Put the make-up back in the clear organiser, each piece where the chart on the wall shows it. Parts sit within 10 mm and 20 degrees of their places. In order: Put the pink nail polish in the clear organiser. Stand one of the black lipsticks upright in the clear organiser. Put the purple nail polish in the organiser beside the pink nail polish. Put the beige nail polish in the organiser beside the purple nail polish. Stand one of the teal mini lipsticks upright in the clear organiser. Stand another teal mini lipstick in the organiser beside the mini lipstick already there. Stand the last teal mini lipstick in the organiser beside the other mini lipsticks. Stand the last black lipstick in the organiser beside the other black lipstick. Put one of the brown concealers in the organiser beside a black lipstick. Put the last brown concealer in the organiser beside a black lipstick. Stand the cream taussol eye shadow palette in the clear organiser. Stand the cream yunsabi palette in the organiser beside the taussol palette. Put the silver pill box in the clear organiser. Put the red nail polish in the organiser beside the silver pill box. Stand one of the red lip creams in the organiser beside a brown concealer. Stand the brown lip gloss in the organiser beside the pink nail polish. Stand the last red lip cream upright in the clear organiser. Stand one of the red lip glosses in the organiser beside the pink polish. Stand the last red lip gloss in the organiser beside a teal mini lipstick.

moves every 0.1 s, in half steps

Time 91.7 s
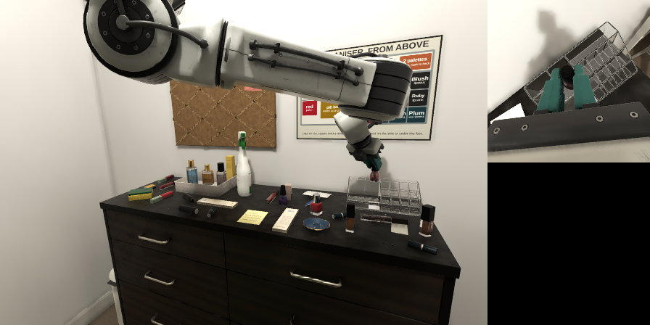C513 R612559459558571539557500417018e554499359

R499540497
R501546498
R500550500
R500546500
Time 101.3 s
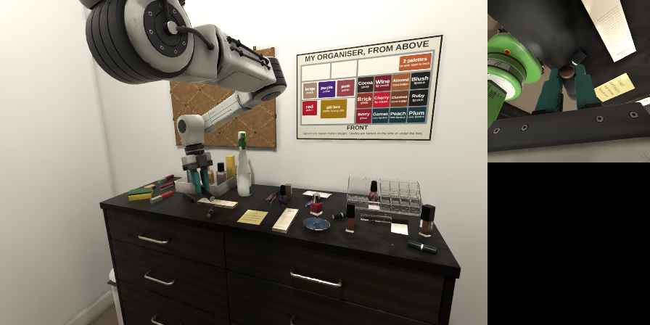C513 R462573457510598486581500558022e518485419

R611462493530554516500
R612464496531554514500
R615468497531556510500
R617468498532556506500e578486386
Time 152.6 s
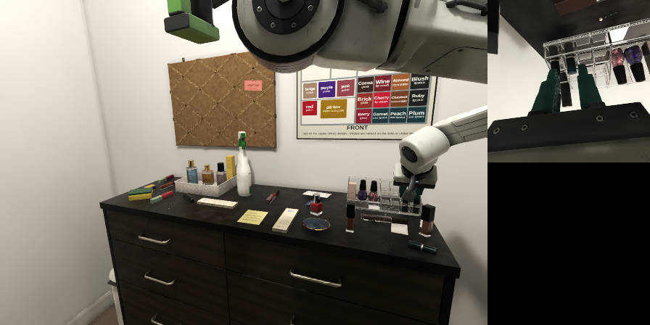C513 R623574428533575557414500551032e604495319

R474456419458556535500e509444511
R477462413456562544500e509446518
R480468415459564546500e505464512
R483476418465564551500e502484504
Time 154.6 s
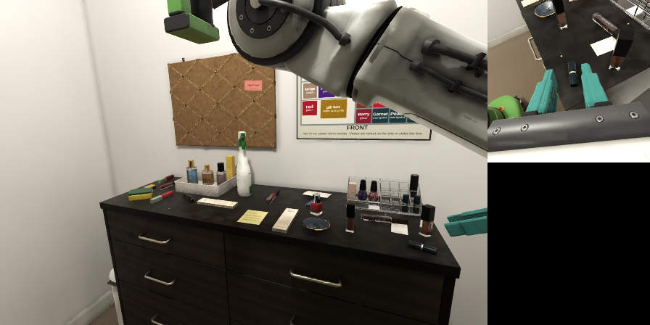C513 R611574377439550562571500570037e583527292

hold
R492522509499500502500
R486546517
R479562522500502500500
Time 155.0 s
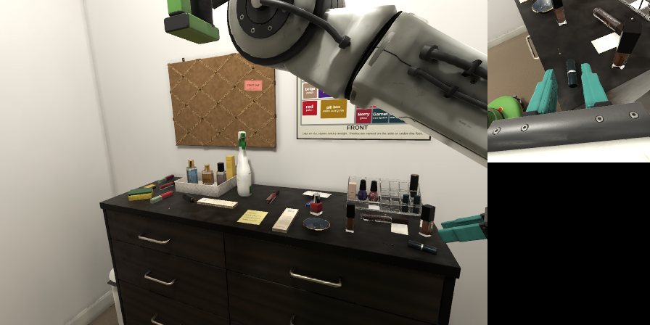C513 R609581379439550562571501570037e582529294

R480562520498502499493
R483550517
R487536513500500500493
R492518506
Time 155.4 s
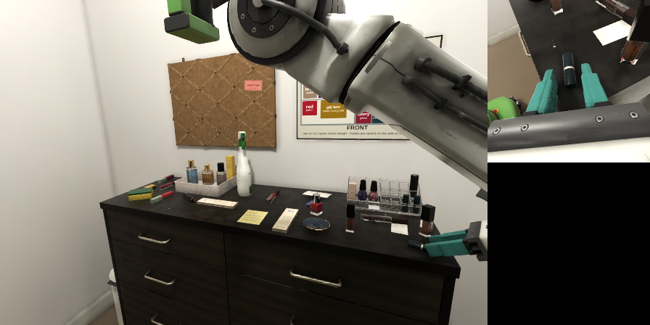C513 R606590383439550562572501570036e580534298

R497506503
R500500500500500500493
hold
hold
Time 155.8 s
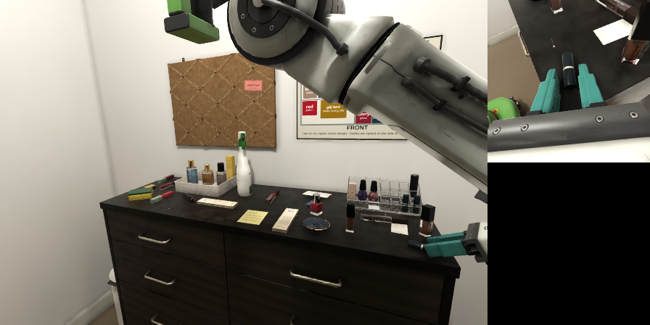C513 R606591383439550562572501570028e580535298

R500498500500500500493
R500500500500500500493
hold
R500500500500500500493
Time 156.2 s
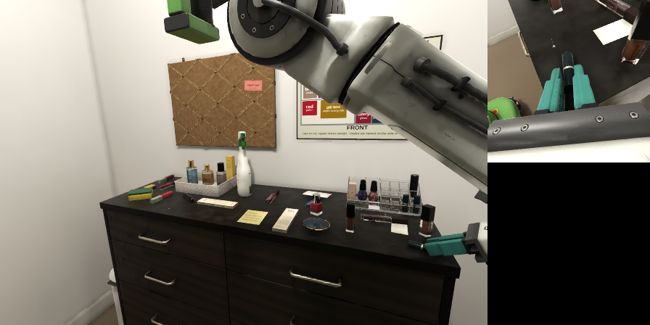C513 R606591383439550562572501570018e580535298

hold
hold
R500472500
R500446503497496497493
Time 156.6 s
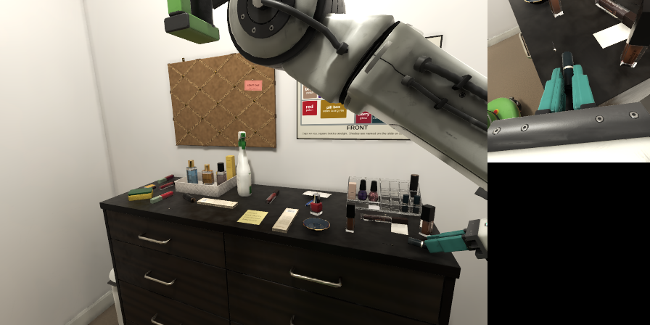C513 R606589383439550562572501570016e580534297

R501424514489486488500
R502414528481474479500
R507420545473460464500
R512434560469448453500
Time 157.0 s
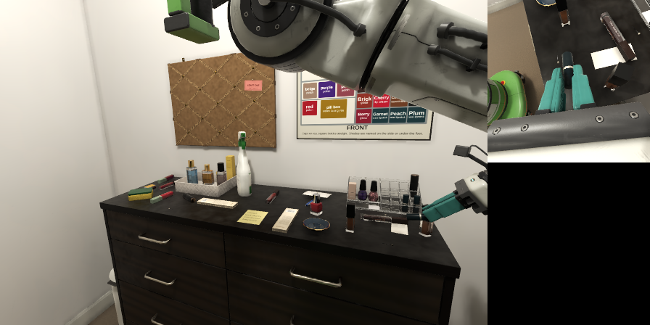C513 R607571390440571538554500584016e591519300

R515450570471444444500
R518462572475444440500
R522474573482444438500
R524482577489442436500
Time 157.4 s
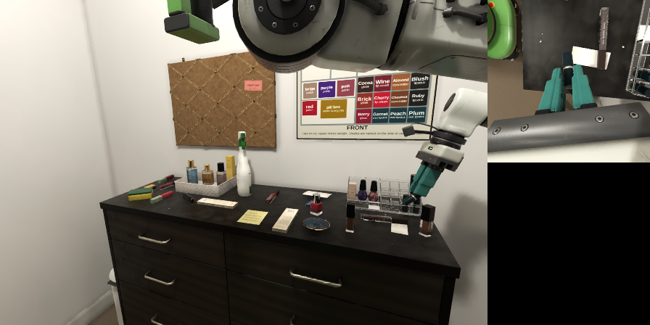C513 R611564406470595504514500599016e604496323

R526486581497442435500
R527490586503444434500
R528498588510444435500
R525504591516444438500
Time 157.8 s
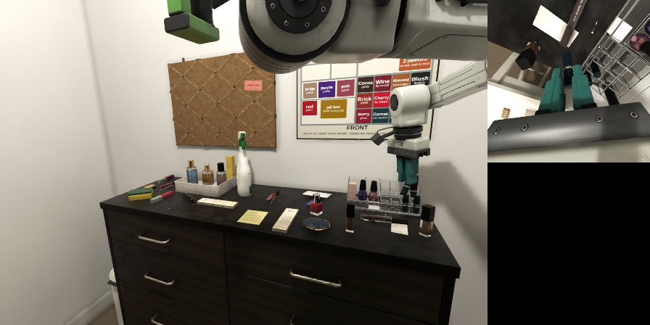C513 R617563424516599505472500596016e605483341

R522512589521448444500
R518520581521454453500
R512528557519468469500
R506532534513482482500
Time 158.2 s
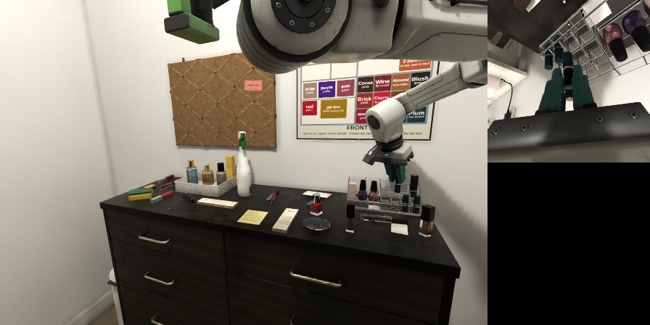C513 R620566439539589524446501584016e604481349

R504522514506492492500
hold
hold
hold
hold
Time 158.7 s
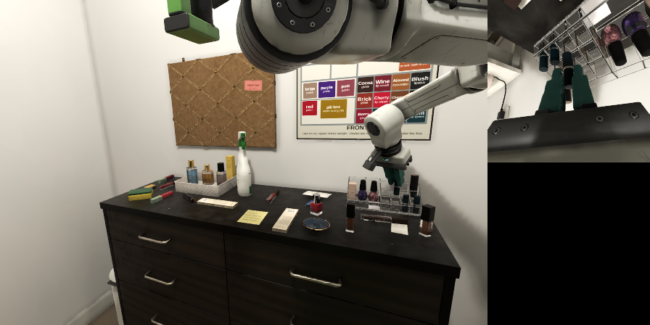C513 R620569441541587528443500582016e604483349

R498510499
R498522499500502500500
R498534499
R498540499
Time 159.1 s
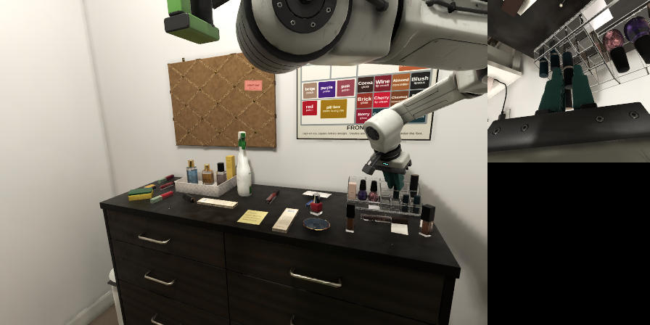C513 R620573441541587528444500583016e604486350

R498542499
R497540497
R497528497
R498516499
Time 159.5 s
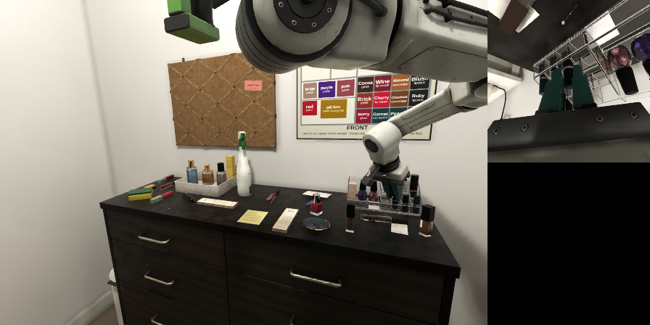C513 R620581440541587528444500583016e603491351

R498510499
R500506500500500500510
R500502500500500500504
hold
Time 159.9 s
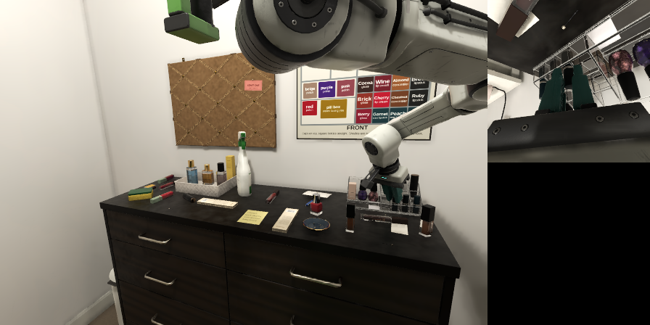C513 R620583440541587528444500583016e603492352

hold
hold
hold
hold
R491478492
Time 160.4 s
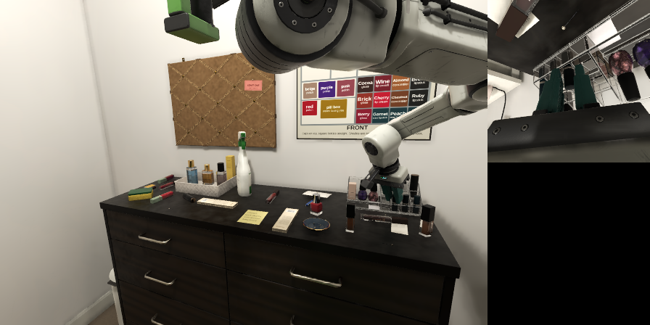C513 R620583440541587528444500583020e603492352

R477456486
R462446486
R447450492500500500523
R421456501
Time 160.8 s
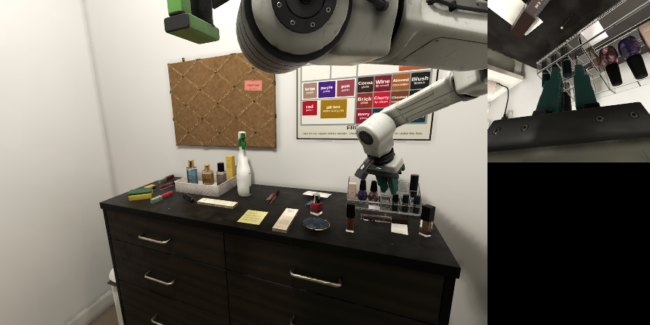C513 R612573438541587528444500583020e604485349

R400460510499502502500e494484529
R387470517495508506500
R384478520494514510500
R381484520491518514500
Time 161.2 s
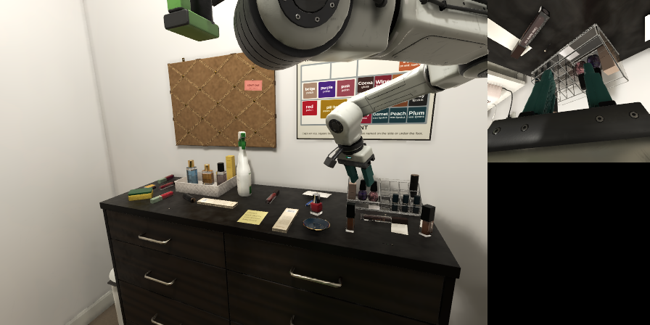C513 R589567441539589524448500586043e601482359

R380486522492522516500
R379490524490526521500
R379492524491528524500
R379492524492530525500e459536568
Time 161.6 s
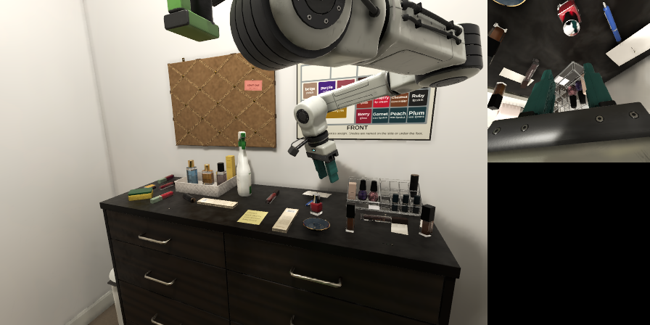C513 R563564445529595511465500594043e594485375

R377494525492532525500
R376496527493534528500
R376496527496534530500
R378498528498534530500
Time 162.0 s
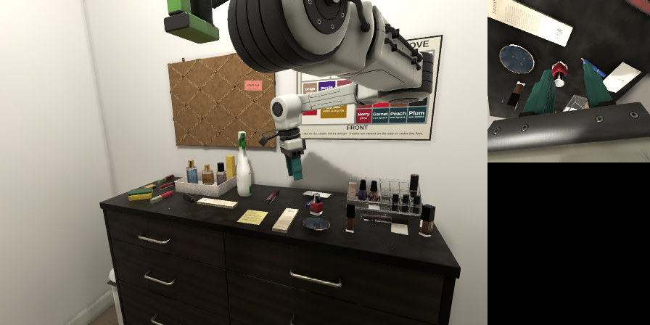C513 R540563450514599502486500599043e584493388

R376498532500536531500
R375500534501538533500
R375502534504538532500e457548527
R377502535507538532500e455552522
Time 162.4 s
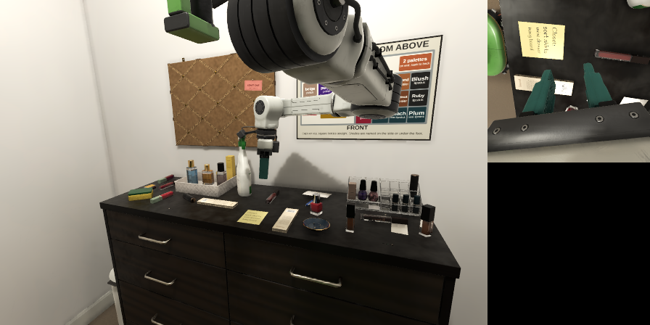C513 R514563457491600501513501599043e574502396

R377502538510538532500
R377502538513540532500
R379504539514540533500
R379506542518540531500
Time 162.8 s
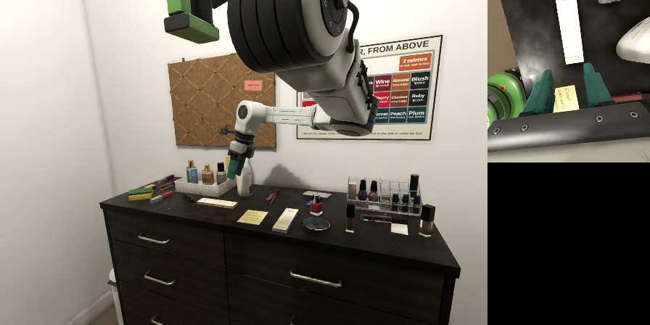C513 R484564465468593515544501590043e564511401

R382508545521540531500
R382512545524540528500e444550508
R388514547525540526500
R396518543525538523500
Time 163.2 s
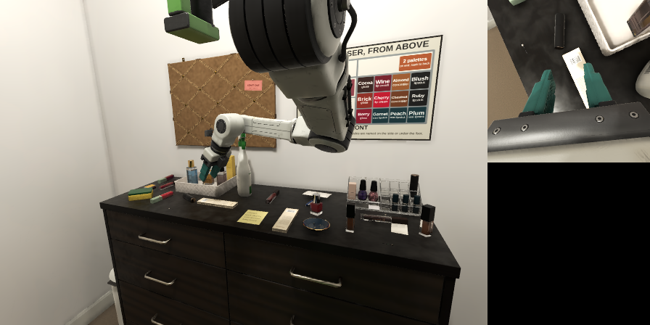C513 R462566473458583536566500575043e551521403

R413522539523532519500
R437528531518522513500
R462528523512514507500
R484516513
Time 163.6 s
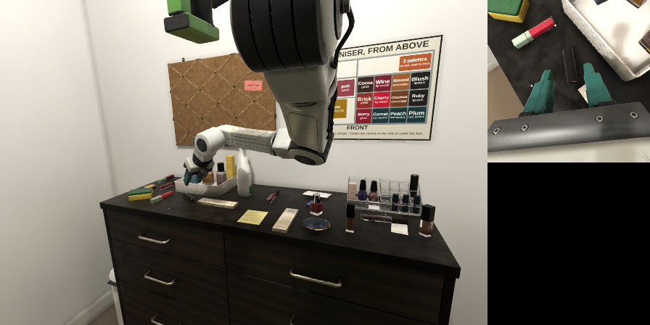C513 R445572481458572556580501559043e540528404

R496506505
hold
hold
hold
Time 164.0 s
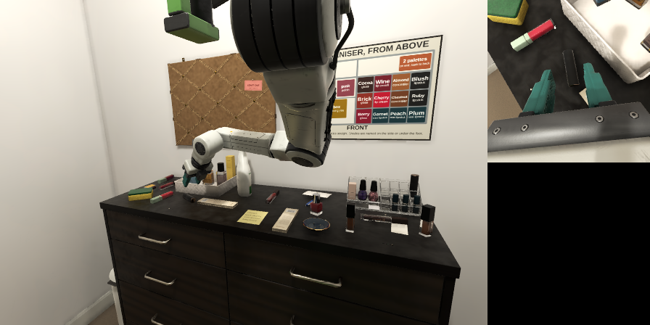C513 R444573482458571557581501559043e539528404

R495524506501498498500
R488550514501496498500
R485566518500496500500
R486566520502496501493
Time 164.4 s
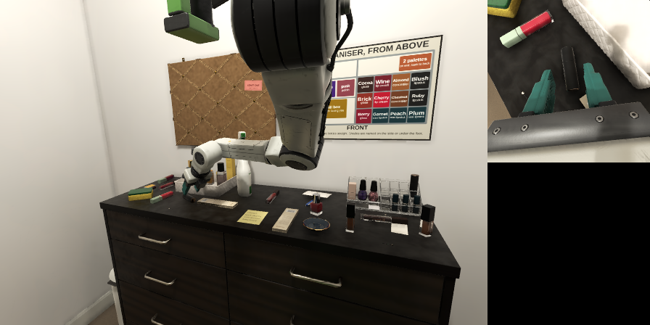C513 R441584485457571556579500561043e535530404

R487556515
R491540511501498498493
R498520506
R499506502500500500493
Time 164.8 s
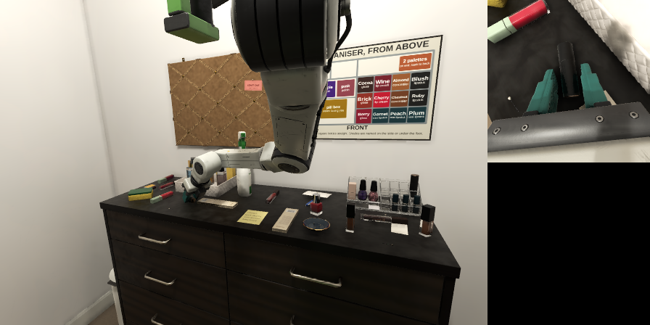C513 R440591487457571556578499562032e530532404

hold
R500498500500500500493
hold
R500498500500500500493
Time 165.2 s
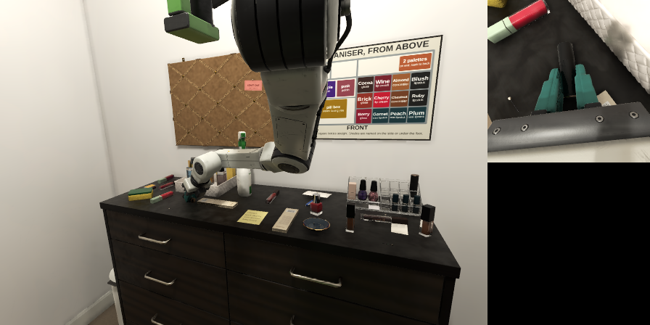C513 R440591487457571556578499562022e529532404

hold
R500498500500502500493
hold
R501500498500500500500
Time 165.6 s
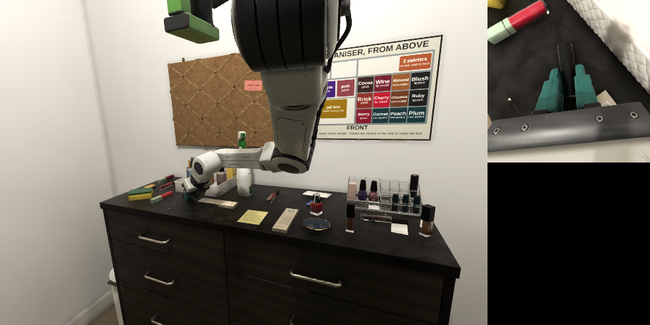C513 R440591487457571556579499561021e529532404

hold
hold
R501472496
R509446492498502499500
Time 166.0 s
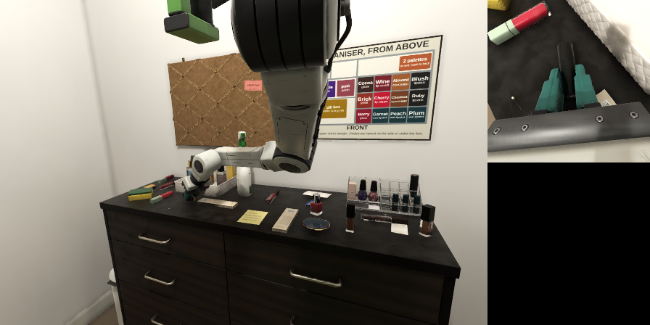C513 R440587486457571556579499561021e530532404

R535428483495512496500
R563426472491524495500
R589426468488538493500
R605434468482546490500
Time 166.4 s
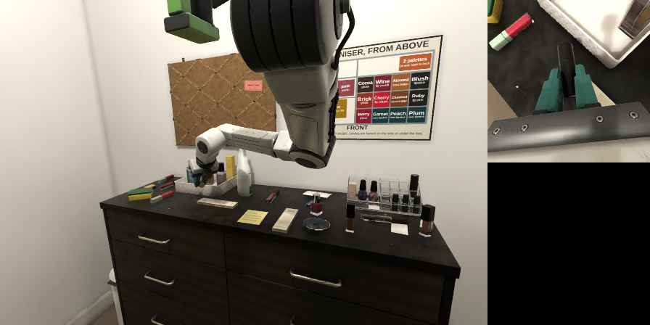C513 R452574482469575558588500548021e541529403

R615444466478554492500
R619452464477558494500
R620456462475560495500
R621458461474560497500
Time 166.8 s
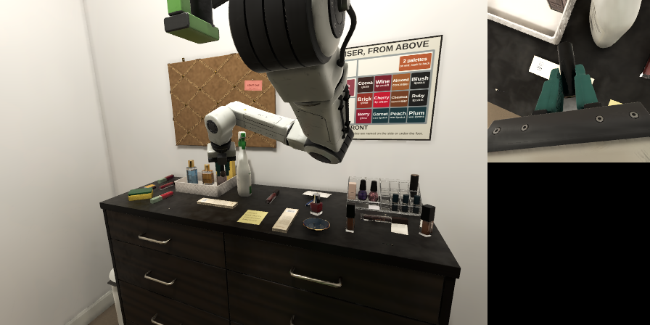C513 R480562473498586551600500504021e550526401

R623462459472562500500e547460500
R623464459471564504500e560434503
R621466461472566508500e567424498
R621468461474566509500e570424488
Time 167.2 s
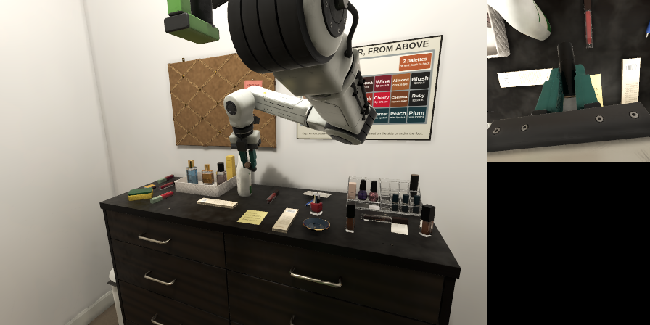C513 R502555466512594533593501465021e563515400

R620470460474566512500e572428477
R619472461476568516500e574430465
R619474461478568520500e573438454
R617474463481568523500e566464443
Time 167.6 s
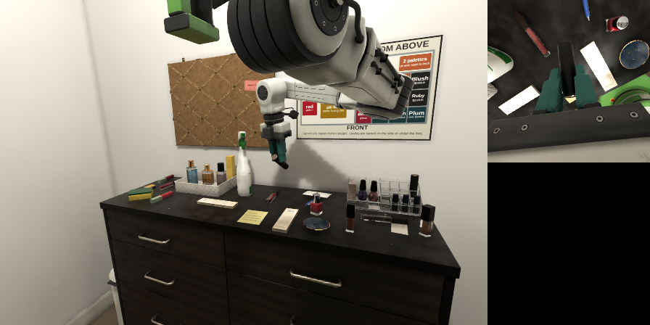C513 R531549457510599508561500421021e578500393

R615474466484568526500e561482434
R614478467488568527500e558486428
R612478469491568526500e553494424
R612480472494570529500
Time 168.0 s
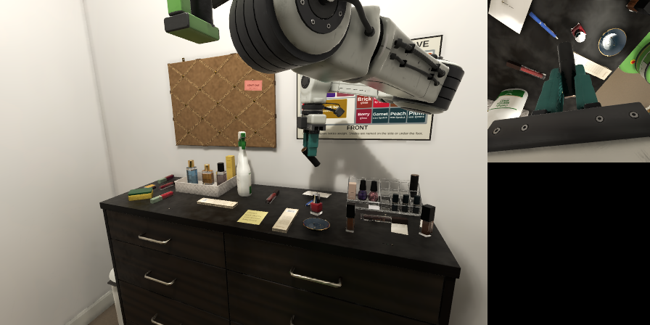C513 R552545451494600499521500402021e591498378

R613482474498570530500
R614484476502568528500
R613486477505568528500
R615488481511570527500
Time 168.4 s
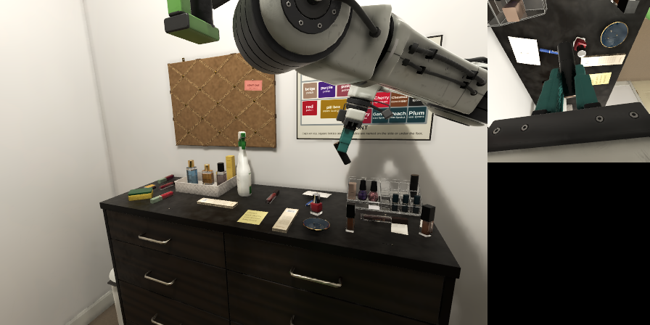C513 R580541446471595511464500407021e597502361

R616490483515570526500
R621492484516570524500
R622498485520570522500
R624502486523572519500
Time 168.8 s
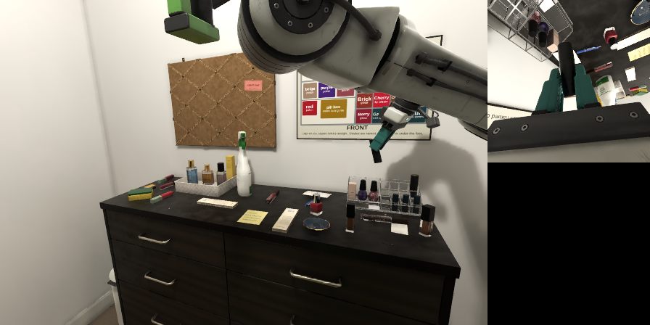C513 R602540443467587536426500433021e600509345

R624508489526572516500e489546441
R624516492527568512500e483550452
R613530493523562506500
R593540497522552502500
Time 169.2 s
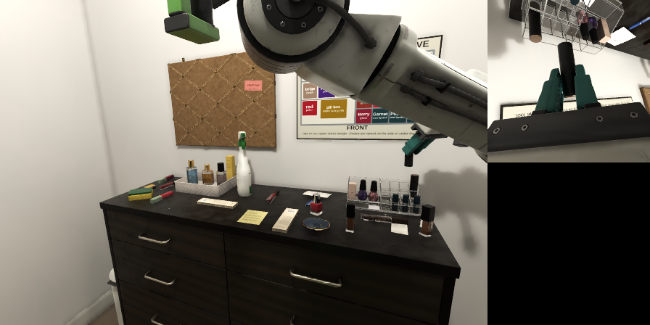C513 R631545441487574566402499481021e597518334

R558544502516532500500
R527540505507516498500
R509524505501506498500
hold
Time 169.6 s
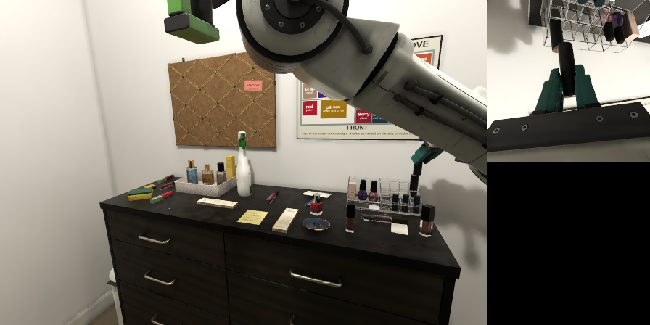C513 R637551441495571571400500493021e594524333

hold
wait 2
R500510500
R500522500
R500536500
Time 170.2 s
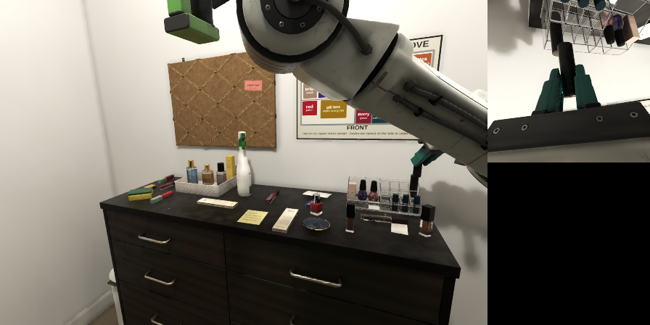C513 R637554441495571570400500492021e593525333

R500542500
R500546500
R500548500
R500548500
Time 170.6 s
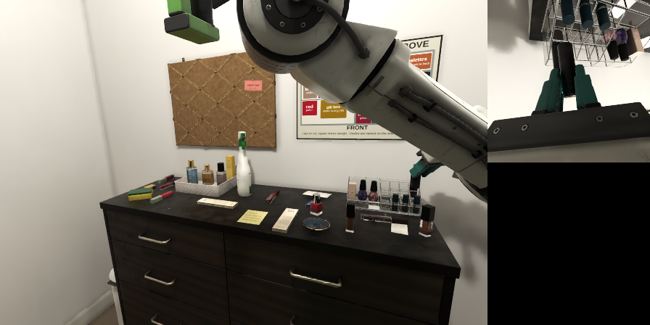C513 R637562441494571570400500492021e591529334

R500548500
R497546500
R500540500
R500530500
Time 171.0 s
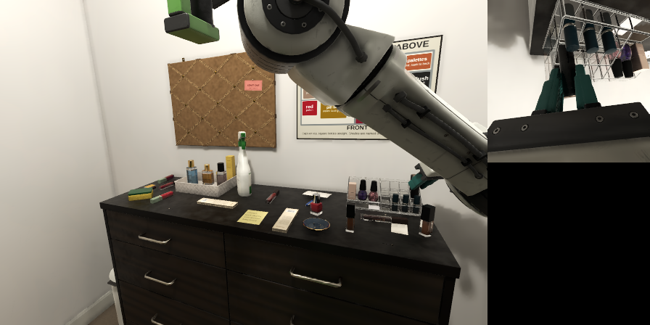C513 R637572442495571570400500492021e588533336

R500516500
R500508500
R500506500500500500510
hold
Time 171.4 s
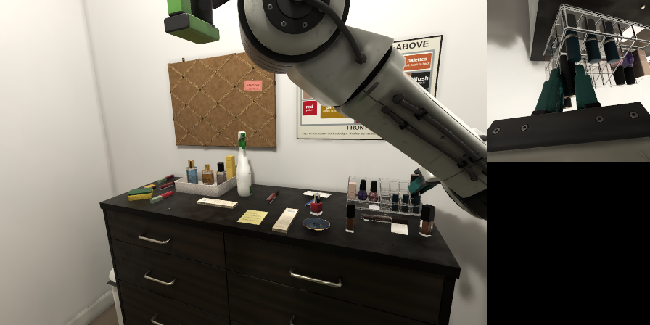C513 R637577442495571570400500492021e588533336

hold
hold
hold
hold
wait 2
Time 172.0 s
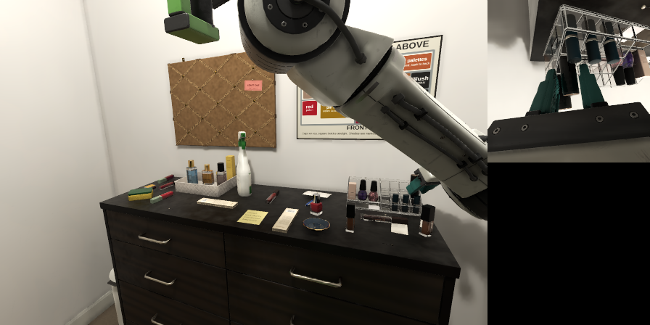C513 R637577442495571570400500492031e588533336

R501480480
R502462460
R504452449496498499500
R498450446486496498510
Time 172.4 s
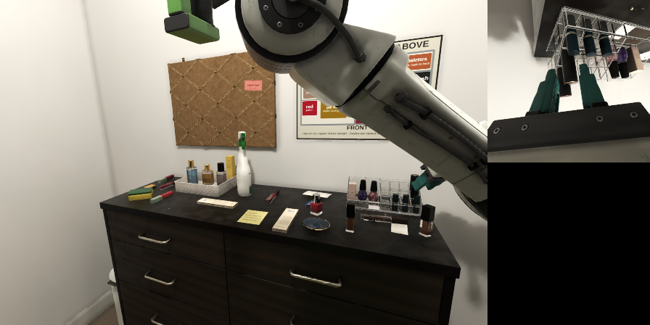C513 R637570435495572570400500492031e589533330

R488442433464488496500
R476436417443482494500
R460436411425478490500
R444442414418476486500
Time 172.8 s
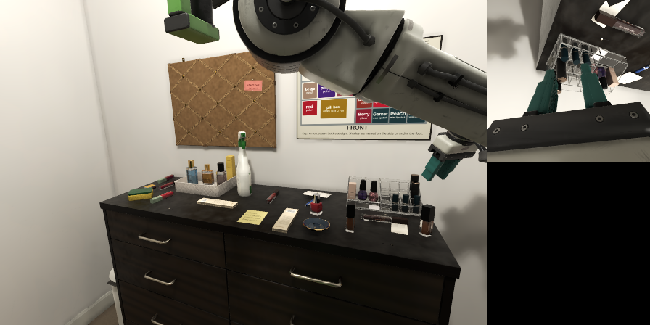C513 R632558419493592538402501481040e598516324

R435460425423478483500
R436480439433482483500
R451506459453486487500
R468522476472490493500
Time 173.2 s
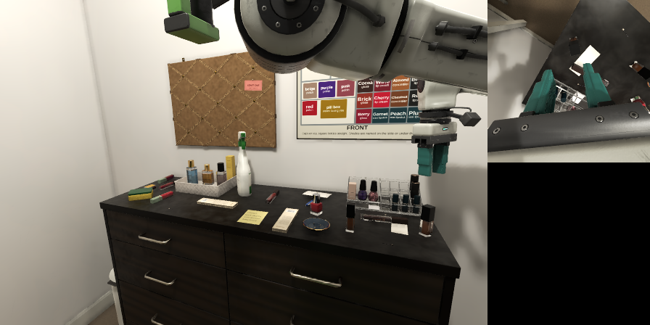C513 R620553406503600493405501468041e603501329

R485520487487496497500
hold
hold
hold
